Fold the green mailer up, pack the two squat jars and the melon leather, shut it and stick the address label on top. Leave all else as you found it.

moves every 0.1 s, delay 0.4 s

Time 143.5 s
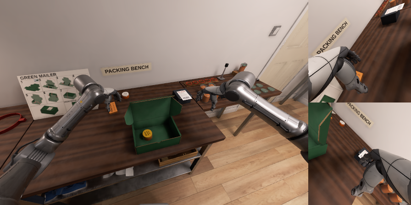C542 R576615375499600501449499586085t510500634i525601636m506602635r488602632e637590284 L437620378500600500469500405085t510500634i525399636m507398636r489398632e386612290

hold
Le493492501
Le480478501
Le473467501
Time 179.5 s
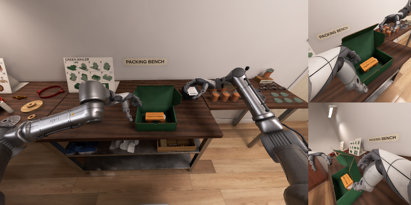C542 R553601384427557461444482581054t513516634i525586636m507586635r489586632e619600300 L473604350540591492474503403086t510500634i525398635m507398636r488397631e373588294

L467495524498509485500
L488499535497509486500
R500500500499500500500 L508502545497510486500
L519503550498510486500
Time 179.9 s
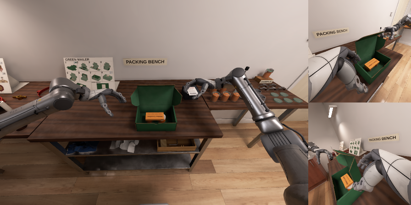C542 R553601384427557462444482581054t513516634i525586636m507586635r489586632e619600300 L450601355557580482462507408086t510500634i525398635m507398636r488397631e356577274

L521503550498509486500
L515502533499506491500
hold
L500499499
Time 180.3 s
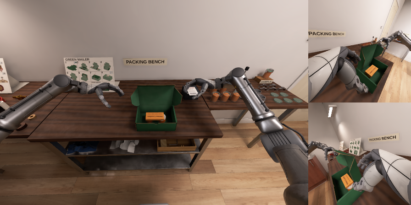C542 R553601384427557461444483581054t513516634i525586636m507586635r489586632e619599300 L448600371570565470451513414086t510500634i525398635m507398636r488397631e362583282

hold
hold
hold
L500500500
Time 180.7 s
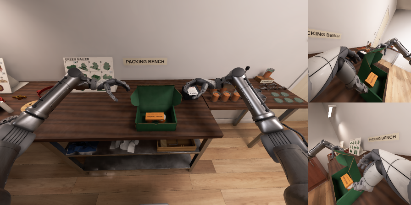C542 R552601383427556461444483581054t513516634i525586636m507586635r489586632e618599299 L452601382574556464446518418086t510500634i525398635m507398636r488397631e376590296

L501500500500500500500
hold
hold
hold
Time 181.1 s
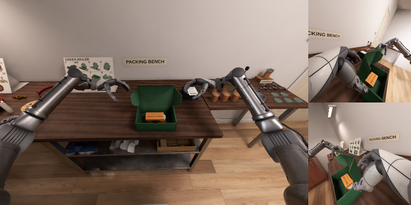C542 R553601384427556461444483581054t513516634i525586636m507586635r489586632e619599300 L452601382574557464447517417086t510500634i525398635m507398636r488397631e376590296

R499498512 L502498511t500499500i500504500m500503500r500503500
R497497525500499500500 L505497522500499500500t501495500i500507500m500506500r500506500
R493498529 L509498525t501492500i500510500m500509500r500509500
R488500522 L511500520t502490500i500511500m500510500r500510500
R482498510501500500500 L516499509t502490500i500506500m500511500r500511500
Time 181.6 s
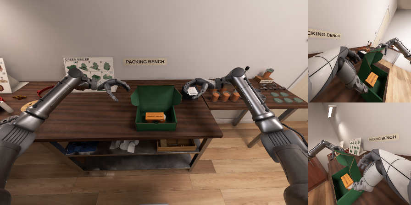C542 R553601384427556461444483581054t513516634i525586636m507586635r489586632e619599300 L453601382574557464447517417086t510500634i525398635m507398636r488397631e376590296

R477497500 L521498499t501491500i500506500m500505500r500505500
R474498496 L524497496t500497500m500504500r500504500e508500506
R475499495 L524498496500499500500t500497500m500502500e507500505
R477500491500504500500 L523500494500496500500i500502500m500503500e501503500
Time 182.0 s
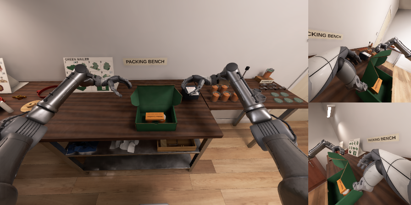C542 R550601394428556460443483580054t513516634i525586636m507586635r489586632e611595309 L456601391574556464447517417070t511493634i525408635m507406636r489406631e384588304

R480500487500506500500 L521500491500494500500t500500499i500501500m500501500
R485498488500506500500 L515498491t500499500
R489497493501504500500 L511498495501498499500
R491499498 L508500499
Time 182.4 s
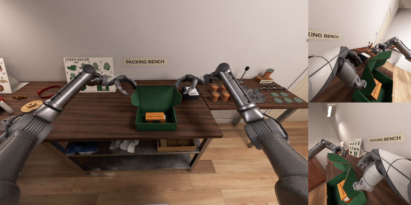C542 R538601394428556461443483580054t513516634i525586636m507586635r489586632e608598309 L467601392575556465448517416055t513485634i525414635m506414636r489413631e386589306

R491500500t500501500 L508500500t500498500
R491500499 L507499499
R491499498 L507499498
R491499497t500502500 L507499497
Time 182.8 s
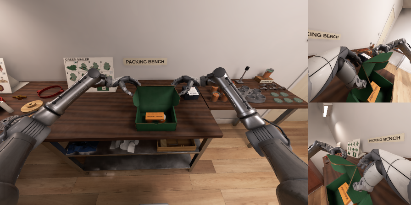C542 R533600391425557466449483584054t513515634i525586636m507586635r489586632e609601306 L472600390576557469452518414055t513485634i525415635m506414636r489413631e385590305

R491500496 L507499496t500498500
R494503489 L505503490
R498507482t500502500 L503507482t500498500
R500512477 L501512477t500498500
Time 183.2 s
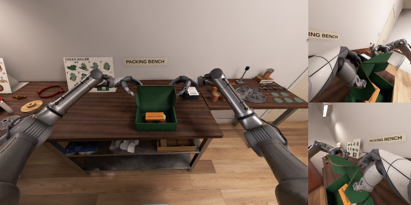C542 R529600391425557466449483584055t513515634i525586636m507586635r489586632e608602307 L475601390577556469452518414054t513485634i525415635m506414636r489413631e386590305

R499516477t500502500 L501516477
R499519479 L501520479
R500522482 L500522482
R501522486 L500522486
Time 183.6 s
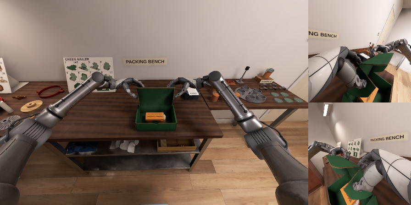C542 R527602387425557466449483584054t513516634i525586636m507586635r489586632e609604304 L478602386577556469452518414054t513484634i525415635m506414636r489413631e384592303

R501521490i500498499 L500521490e499508494
R502518494499500500500 L499517494e500505496
R502515496t500501500 L497514496e502506497
R503515496m499498500 L497515495
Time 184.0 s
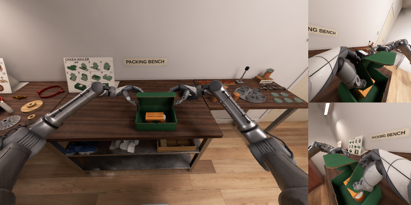C542 R527610379425557467449482584054t513516634i525587636m507586635r489586632e612611296 L478610378577556470453518414054t513484634i525414635m506414636r489413631e381597297

R503516494i500500501r500498500 L497516494m500502499
R502511495m499497500 L498511496499500501500r500502500
L499505498r499504500
Rm500499500r498494499 Lr498505500
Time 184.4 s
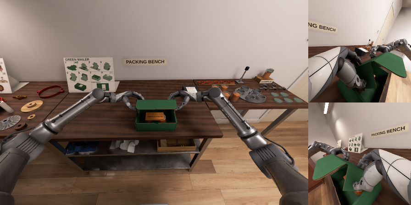C542 R528618376425556466449482584054t513516634i525585635m507588635r489588632e612614293 L477618375577556470453518414054t513484634i525415635m507413636r489413631e380600294

Rr498493499 Lr498506500
Rr497493499 Lt500498499
R502499500t500501500i500502500m500502500r497494500 Lr497507500
R510494503495503500500t499497500i500506500m500506500r497498500 Lr497508500
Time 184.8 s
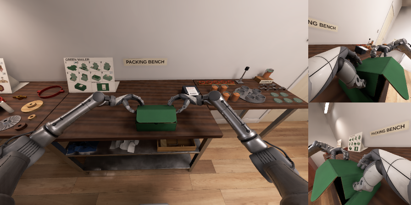C542 R529622375425557467449482584054t513516634i525585636m506586635r490590632e612616291 L476622374577557470452518414053t513484634i525415635m507415635r490410631e380602292

R519488507491506500500t499492500i500509500m500509500r497502500 Lm500500501
R518484510488508501500t498488500i500511500m500511500r499509500 Lr498509499
R512484512486510501500i500509500m500509500r501511500 Lr498509499
R507485512485510501500r502508500 Lt500497500r498509499
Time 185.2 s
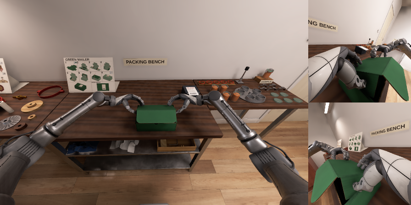C542 R529622375425556466449482584054t513515634i525585636m506585635r489590631e612616291 L476622374577557470452518414054t513485634i525415635m507415635r490411631e380602292

R505487512484510501500
R501492510484511502500 Lr498510499
R497498509485511502500 Lt501496501
R495500508485510501500
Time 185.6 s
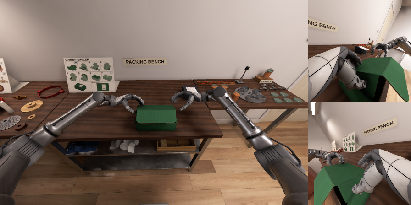C542 R535617379420550466459496591076t511505634i525597636m506597635r487596631e616612292 L476622374577557470452519414054t513485633i525415635m507415636r489411631e380602292

R494501508485510501500 L499502498r498511499
R494501508485511501500e499495506
R493502507485511501500e498495507 Lr498512498
R494501507485510501500
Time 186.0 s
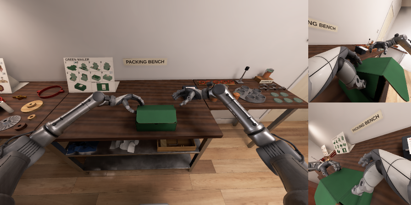C542 R536613384414540468473517595080t511503634i525599636m506599635r489599631e617609294 L476622374577557470452519414054t513485634i525415635m507415636r489412631e380602292

R493502507485510502500
R488503507487510502500 Lr499512498
R481504506489508501500 Lt501496499r499513498
R471507503494504500500
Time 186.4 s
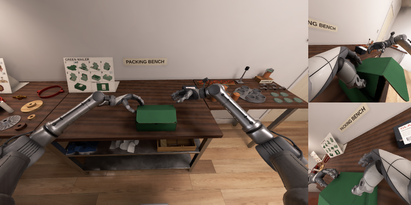C542 R533614388409532473487538591080t511503634i525599636m506599635r489599631e616606296 L476622374577557470452519414053t513484634i525415635m507415636r488412632e380602292

R465512499
R473519496500501500500
R487522494 Lt500498500r499505500
R497516495 Lt500499500r499504500
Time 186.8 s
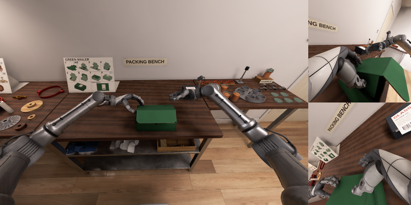C542 R527615392405525481498557582080t511503634i525599636m506599635r489599631e611607300 L476622374577557470452519414053t513484634i525415635m507415636r488417630e380602292

Lr499503500
Lr499501500
Lt500500501r499500501
Lt500501500r499499501
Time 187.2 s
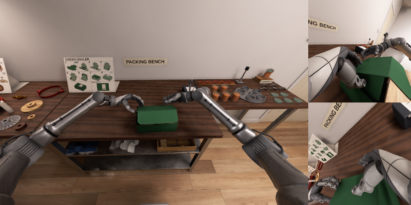C542 R517623390405525481499557582080t511503634i525599636m506599635r489599631e607612299 L476622374577557470452518414051t513482634i525415635m507415636r488420630e380602292

Lr499498501
Lr499497501
R501498498 Lt500501500r500497501
hold
Lr500499500
hold
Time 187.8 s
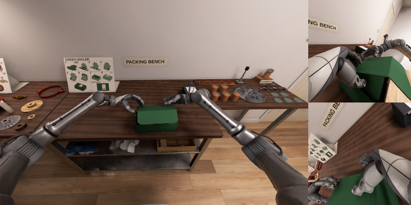C542 R518624390405525481499557582080t511503634i525599636m506599635r489599631e607612299 L476622374577557470452518414052t513483634i525415635m507415636r488417631e380602292

hold
R499500496500496500500 L487486488501495501500t500503500i500497500m500497500r500497500
R497501493500493500500 L475471477504491502500t499506500i500493500m500493500r500493500
R497500493500494500500 L474457473507492503500t498510500i500490500m500490500r500490500
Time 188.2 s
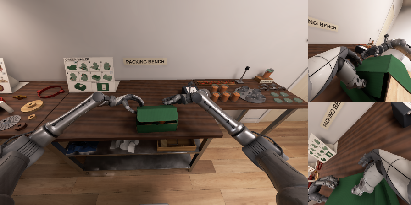C542 R518624390405525481499557582080t511503634i525599636m506599635r489599631e608612299 L476623374577557470453518414053t513484634i525415635m507415636r488414632e380602292

L483452475508494504500t498511500i500489500m500489500r500490500
Rt500498500 L499454475511494505500
R501500500 L516460473513493506500e493498490
Rt500498499 L535473477513494506500e515526503
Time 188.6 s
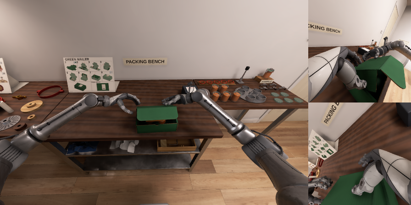C542 R517624388406525475494557582079t511504634i525599636m506599635r489599631e608611300 L469615368577560478459520411061t512488634i525410635m507410636r488409632e372598285

Rt500498499 L548485484511495505500
L556494490510495504500
L559499492509495503500
Rt500499500 L558504492507496502500
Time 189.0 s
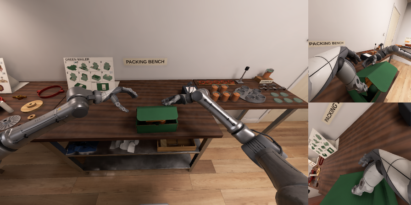C542 R517624388407525474493557582080t511504634i525599636m506599635r489599631e607611301 L471598359573568496466532411080t511497634i525401635m507401636r488401632e363590278

L554509493505498502500
L541517496503499501500
L525523499
Rt500500501 L510521501
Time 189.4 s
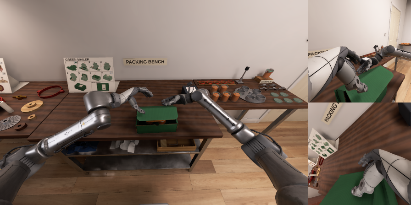C542 R517624388407525474493557582081t511502633i525599636m506599635r489599631e607611300 L494596355568572511470541414080t511497634i525401635m507401636r488401632e381609286

L502517504
L498514507
Rt500501500 L498512508
L499510509
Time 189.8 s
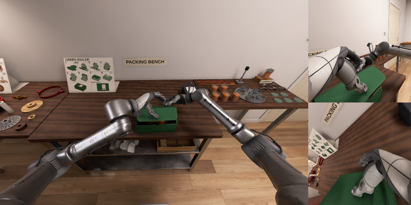C542 R517624388407525474493557582081t511502633i525599636m506599635r489599631e607611300 L509604355567573514471544415080t511497634i525401635m507401636r488401632e398622290

L499509510
L498508511
L498506512
L498504513
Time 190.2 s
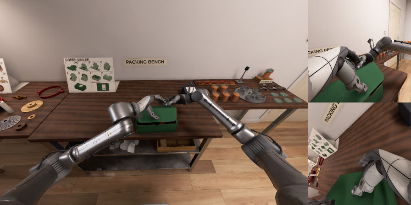C542 R517624388407525474493557582081t511502634i525599636m506599635r489599631e607611300 L508610358567573514471544415080t511497634i525401635m507401636r488401632e399624288

L498503512
L499501507
Lt501497500
Lt501496500
